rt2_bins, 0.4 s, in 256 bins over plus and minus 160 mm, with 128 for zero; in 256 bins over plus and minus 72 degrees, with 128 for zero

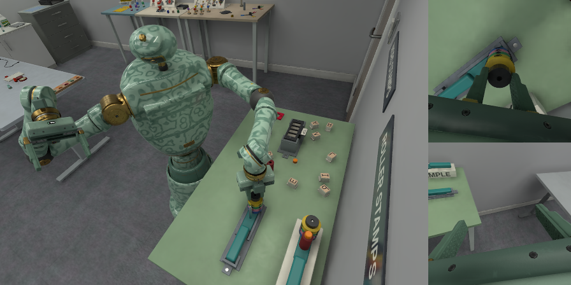R 377 -403 385, 87 3 -49, 25 -88 40, 110. L 617 63 110, 1 0 -100, 32 95 0, 35. Base. Camera 962 -194 805, -66 27 -70, 48 87 -12

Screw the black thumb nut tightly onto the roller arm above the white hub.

0 128 128 128 128 128 128 0 129 128 128 128 128 78 184 128 128 128
